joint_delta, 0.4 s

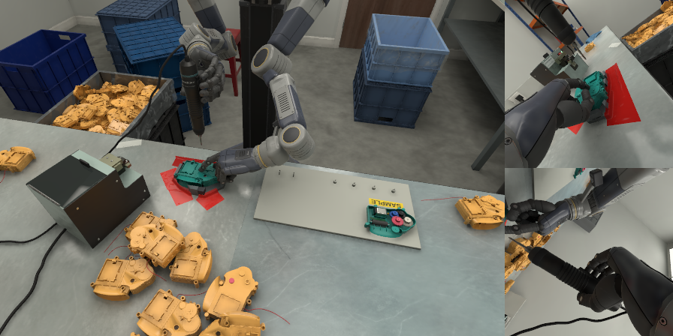R joints 61 -19 -73 119 26 -35 -130, 505 -42 246, 98 -17 -6, 17 99 -1, 36, tips 15 22 125, 22 73 125, 4 72 125, -13 72 121, -27 69 109. L joints -28 46 65 53 16 -92 -104, 552 25 19, 7 -36 -93, -17 91 -37, 0, tips 32 -78 95, 29 -110 121, 5 -40 64, -10 -37 59, -22 -37 54. Torso joints 565. Base. Camera 1067 217 611, -69 -15 -71, -22 98 0

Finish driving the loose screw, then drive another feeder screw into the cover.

R564706504513592449633485t498511498i500495499m500497499r500499500l500500500 L497497495498489509501500t501500500i500513504m500500500r500500500l500500500 B500500500
